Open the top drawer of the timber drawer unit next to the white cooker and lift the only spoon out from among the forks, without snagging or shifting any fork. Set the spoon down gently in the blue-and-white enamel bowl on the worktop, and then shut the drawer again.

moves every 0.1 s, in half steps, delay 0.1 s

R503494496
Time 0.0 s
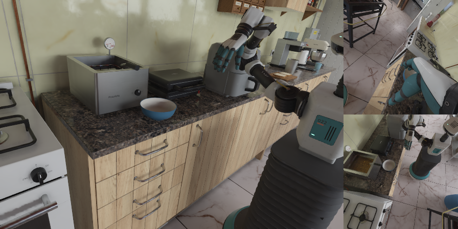C526 R566544464500600500426500432096t515488623i521606624m504606625r487607622l472604602e610544538

Rm500498500
Ri498500500m500481499r500489501l500498501
Ri496500500m500456485r500458494l502476507
Ri495500500m502446462r502437467l506446496
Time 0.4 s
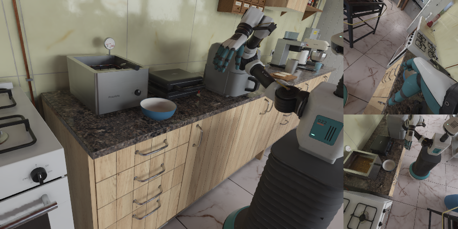C526 R566544464500600500426500432091t515488623i519605624m504582622r487588622l472597606e610544538

Rm502461457r503451448l507440468
Ri498500500m502484470l505463455
Rl501490466
Rm500499494l500500486
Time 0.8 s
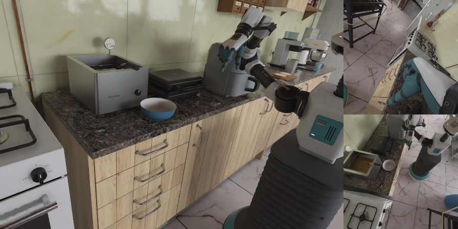C526 R566544464500600500426500432072t515488623i515605624m506544578r490539571l479538564e610544538

Rm500500496r500500498l500502495
R503490498m500500497r500501496l500501497e488504500
R504476500e492492502
R507460501r500500498e494472506
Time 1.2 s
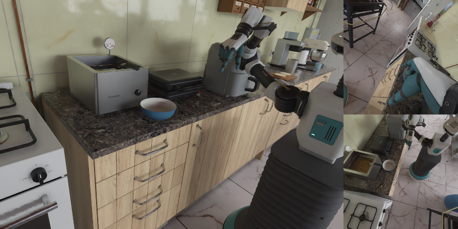C526 R567542464500600500426500432072t515488623i515606624m506544574r490540567l478539560e611543539

R506444499499500503500r500500499e509446509
R505434497e536416507
R504440495e526424506
R503446496e509440504
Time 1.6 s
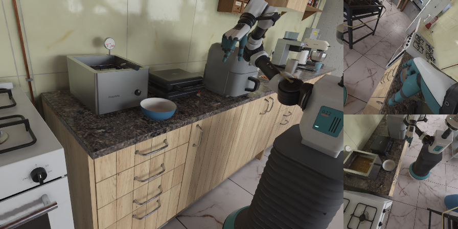C526 R568530464499600500426499432072t515488623i515606624m506544574r490540566l478539560e618527540

R500452496e493456504
R497452495e497452504
R500454496e496452505
R502454495e497452504
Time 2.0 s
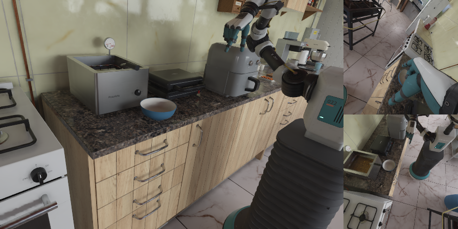C526 R567522464499600500426499432072t515488623i515606624m506544574r490540566l478539560e620516541

R501456493500500500500e495454503
R501464493e477472504
R498478492501500497500e459500505
hold
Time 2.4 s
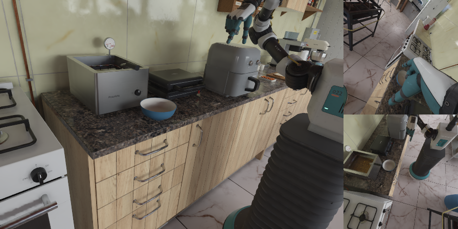C526 R567516464500600500426500432072t515488623i515606624m506544574r490540566l478539560e618509542

hold
hold
hold
hold
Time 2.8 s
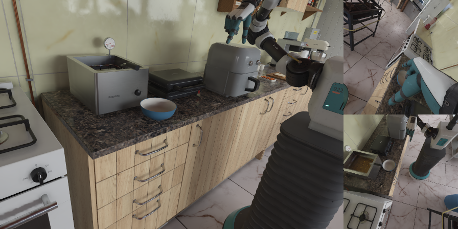C526 R567517464500600500426500432072t515488623i515606624m506544574r490540566l478539560e616509542

R492496491499498503500t500506502i500494502
R479498482497496504500t500512501i500489501
R457502469494492506500t500511501i500488501
R439504456491488508500t500511500i500489500
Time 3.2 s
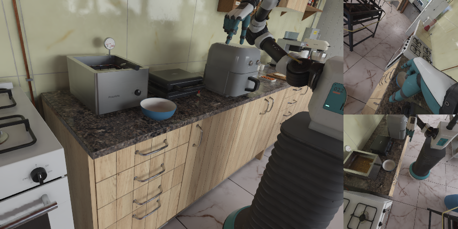C526 R562517461498600498428497430055t515498625i515594626m506544574r490540566l478539560e613510541

R421510445485482511500t500510500i500488500
R411512440480480513500t500511500i500488500
R405518436477478515500t500511500i500489500
R402520440475480516500t500510500i500488500
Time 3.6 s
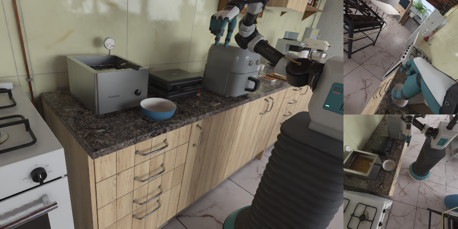C526 R545521450491599485439483423035t515511625i515580626m506544574r490540566l478539560e599519536

R403526442475480516500t500510500i500493500
R405532441473480517500t500509500i500495500e428600453
R410538441471482518500t500502499i500494499l501500499e453574465
R413546443471484521500t501513497i502481496m500500498r500500498l501500498e478534480
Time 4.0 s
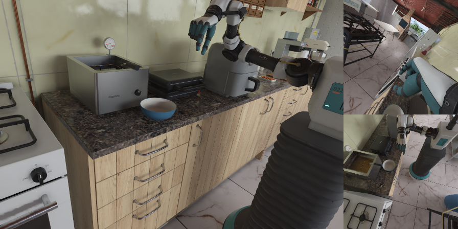C526 R525528439484593465453462420021t515521624i516571625m506544574r490540566l479539560e585536528

R419552449472486523500t500504499i500495499m500500499r500500499l501500500e487534489
R425556448469488527500t501515497i501489497m500500498r500500498l500500499e471582464
R432560444469490527500t499496501i498510502m500500501r500500501l500500501e466616452
R440564442470494528500
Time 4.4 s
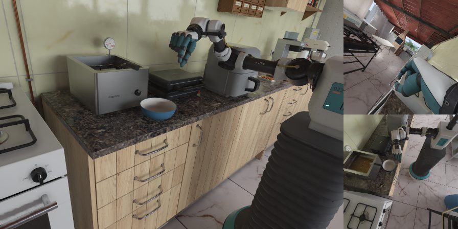C526 R508541427473578444470438428009t515529623i516564624m506544573r490540565l479539559e580551522

R451560441470496528500t499492502
R459562438470500528500
R467560441470506528500
R473558444469510527500
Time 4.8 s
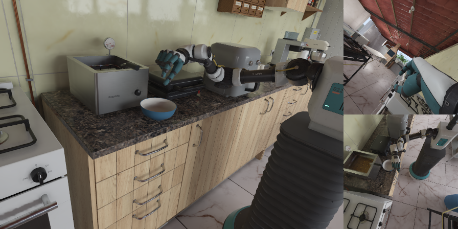C526 R499552416460561432482422440018t515524624i515570625m506544574r490540566l479539560e579572510

R478558448470514524500
R480556452472518523500
R486558458474524519500
R488560463473528517500
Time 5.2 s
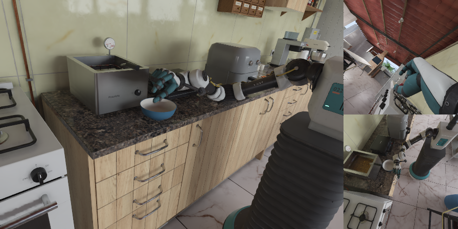C526 R493564406444540428489410459018t515524624i515570625m506544574r490540566l479539560e583590497

R492560473475530512500
R493560479475532509500
R496560484477534508500
R500562488479534507500
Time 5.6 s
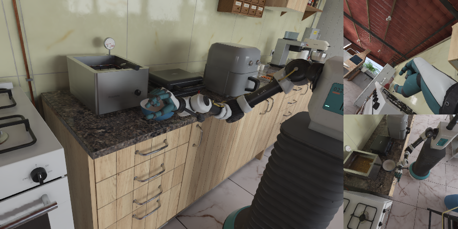C526 R490578402425522438489403479018t515524624i515570625m506544574r490540566l479539560e592604484

R504562495481536504500
R506562499484538500500
R508560502485538497500
R509558504486538496500
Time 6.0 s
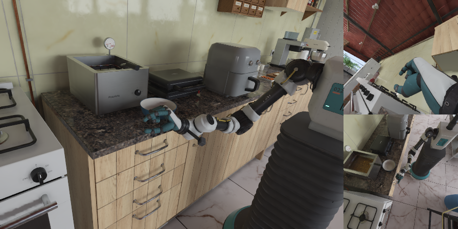C526 R490591403411516457485401493018t515524624i515570625m506544574r490540566l479539560e601612474

R512558505488538495500
R513554507489540492500
R512550509489538492500
R512548509490538490500
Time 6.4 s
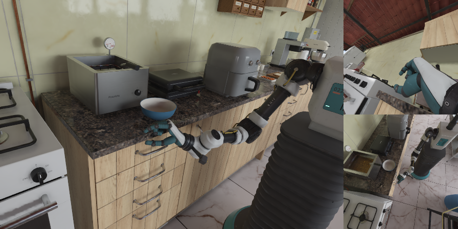C526 R492601405404517478481402504018t515524624i515570625m506544574r490540566l479539560e608615463

R510546510491538489500
R510542510492538486500
R510538513493536483500
R510534513494536481500
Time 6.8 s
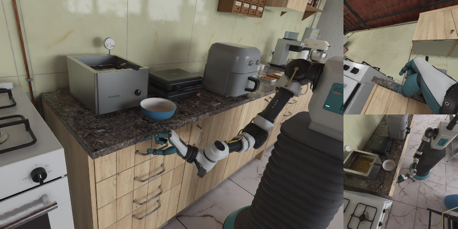C526 R494612408404527504474405517018t515524624i515570625m506544574r490540566l479539560e611615454

R508530514493536479500
R508528514494534478500
R506524515494532478500
R506522515494532476500
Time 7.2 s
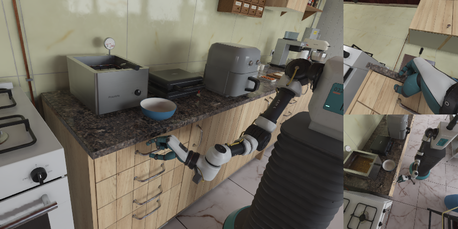C526 R495618412411540522466410527018t515524624i515570625m506544574r490540566l479539560e610613447

R505518518493532474500
R506514519493530472500
R509512520495528471500
R509510520492528470500
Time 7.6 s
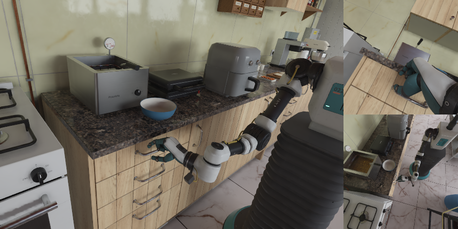C526 R496623416426557537457419539018t515524624i515570625m506544574r490540566l479539560e606609443

R513508523492528470500
R515506523492526470500
R520506523496524472500
R520504523496520477500
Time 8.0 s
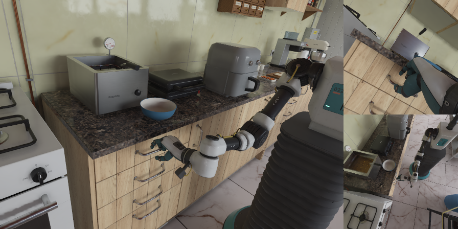C526 R500626421446571545450430551018t515524624i515570625m506544574r490540566l479539560e601605441

R519504517497516483500
R513500511499510489500
R507496505
hold
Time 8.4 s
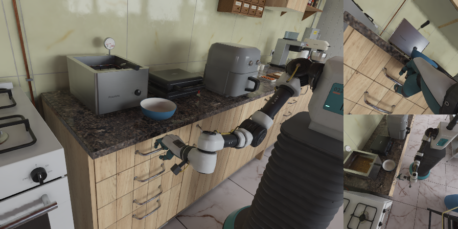C526 R503627423457576548448435556018t515524624i515570625m506544574r490540566l479539560e599604441

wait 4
R505494502
hold
hold
hold
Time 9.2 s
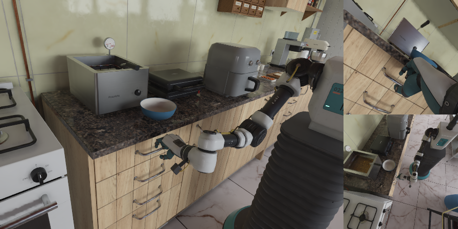C526 R503627424457576548448435556018t515524624i515570625m506544574r490540566l479539560e600604441

R497500504
R491506509498500501500
R483518519
R476528527
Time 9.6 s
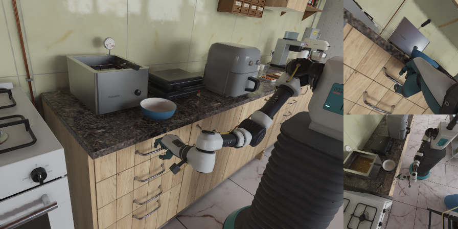C526 R501629426456576547448436556018t515524624i515570625m506544574r490540566l479539560e598604442

R473534529
R474532528498500501500
R479524523
R484516520
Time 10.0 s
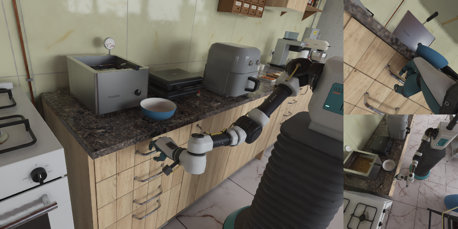C526 R495636431456577547448436557018t515524624i515570625m506544574r490540566l479539560e594602445

R490510515
R492508511
hold
R499498503
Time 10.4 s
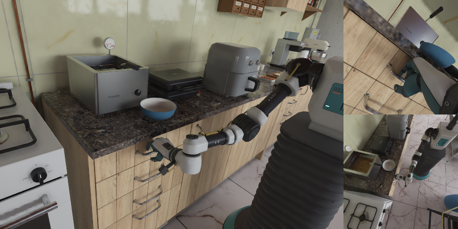C526 R493638434456577547448436557018t515524624i515570625m506544574r490540566l479539560e593601445

hold
R503496501t500506500i500495500
hold
Rt500506500i500495500
Rt500505500i500495500
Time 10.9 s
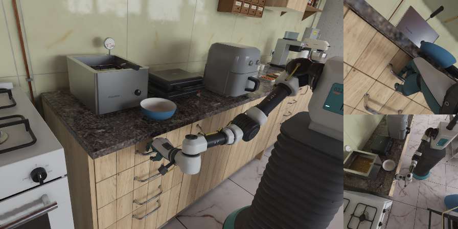C526 R493638434456577547448436557010t515529624i515565625m506544574r490540566l479539560e593601445

Rt500504500i500495500
Rt500504500i500494500
Rt500504500i501494500
Rt500504500i501494500
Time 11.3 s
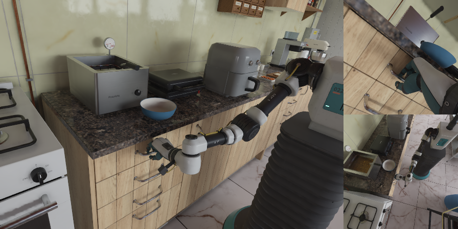C526 R493638434456577547448436557001t515535624i516559626m506544574r490540566l479539560e593601446

Rt500505500i501494500
Rt500505500i501494500
Rt500505500
Rt500501500
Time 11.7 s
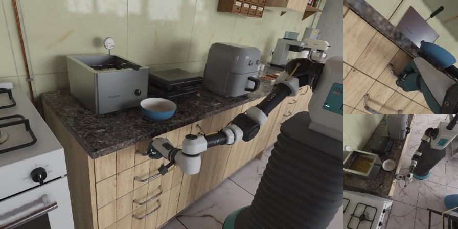C526 R493638434456577547448436557000t515539625i517555627m506544574r490540566l479539560e593601446

Rt502514494i503482493m500500499r500500498l500500499
Rt504528486i506469484m500500497r500500497l500500497
Rt505536479i507462475l501500497
R503496496500500500500i506464477m500500497r500500497
R505494497i507466478m500500497r500500497l501501498
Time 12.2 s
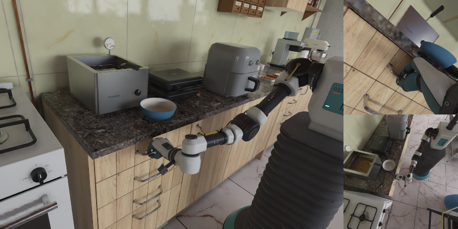C526 R493638434456577547449436557000t515542623i517550625m506544571r490540563l479539557e592600445

R507494496m500500497r500500497l500500498
R511494491m500500497r500500497l500500498
R516494487m500500497r500500497l500500498
R522492478m500500497l500501498
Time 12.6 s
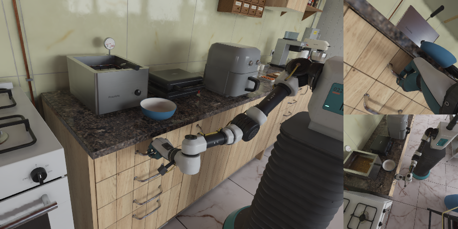C526 R493639434456577547449436557000t515543623i517551625m506544567r491540559l479540554e593601445

R531492469499500498500t506533481m500500497r500501498l500501498
R545492454497500495500
R561492436496500493500t505532481i508463477m500501498r499501499l500501499
R576490419495502491500
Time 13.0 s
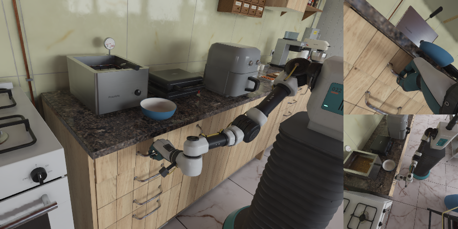C526 R499639427459579546447438558000t515543623i517552625m506544564r490541557l479541552e596602442

R577492420496502489500r499501499l500501499
R573492422495504487500
R572492423493504488500i507465479r500501499
R573492422494504490500r500502499
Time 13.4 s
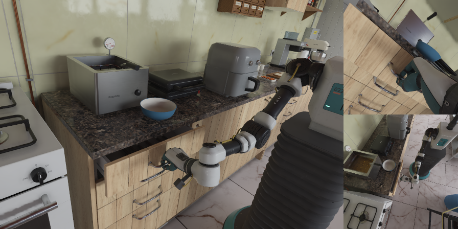C526 R512639413466582545444443561000t515542623i517551625m506545563r490542556l478542551e603602432

R575492421494502490500i508465478
R576492419495502487500t505534481
R576492419495502487500
R576492419495502487500
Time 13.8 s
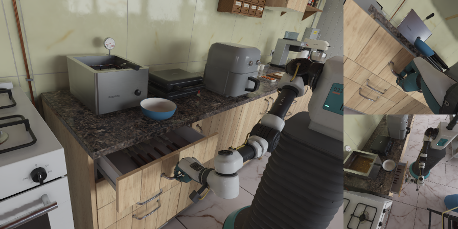C526 R527639397474587542441451564000t515542623i517550625m506545563r490543556l478542551e608598423

R575492421494502490500
R567492428494502490500
R559492437495502491500t506535480
R542492456498502492500i508466479
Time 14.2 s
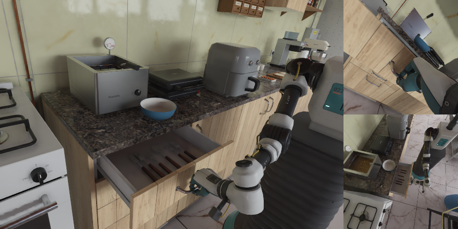C526 R539639384480590540439457567000t515542623i517550625m506545563r490543556l478542551e611592414

R527492471497502495500
R513492486i507467479
hold
hold
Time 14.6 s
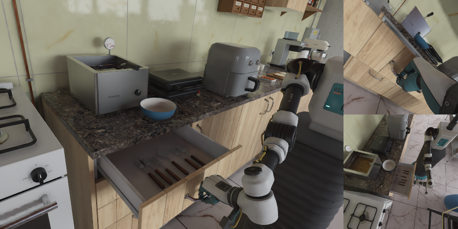C526 R543639379483591539439459568000t515542623i517550625m506545563r490543556l478542551e611588411

R503496501500500500500
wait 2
Rt505534480
R503496501i507466479
hold
Ri507467479
Rt505533480
Rt505531482i507469480
Rt502514493i503485493
Rt500497499i501504501
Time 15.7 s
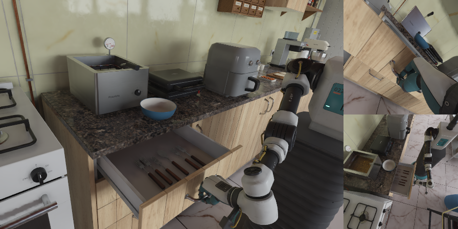C526 R543639379483591539439459568000t515541623i517550625m506545563r490543556l478542551e611588411

Rt500495499i501507501
Rt499493499i500508501
Rt500487501i498515501m500499503r500498502l500499502
Rt500488502i498514501m500498504r500499504l501497503
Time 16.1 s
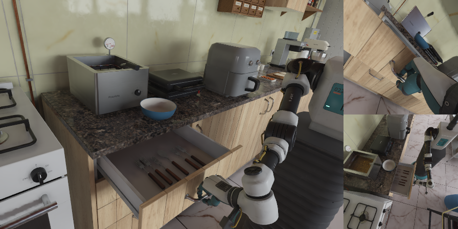C526 R543639379483591539439459568004t514533622i517560626m506545564r490543556l478541551e611588411

Rm500499507r500498507l501498505
Ri499505500m500500504
Ri499501500m500500503r500500504l500500502
Rm500500502r500500502l500500502
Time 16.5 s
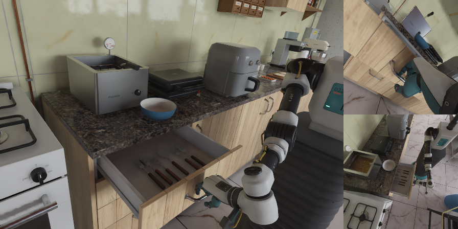C526 R543639379483591539439459568017t514525624i515571626m506543570r490541563l478539556e611588411

R505488497t501501501m500500502r500500502
R510478490m500500502l500500502
R510462481498498501500m500500502r500500502
R501452474497494502500m500500502r500499501l501500502
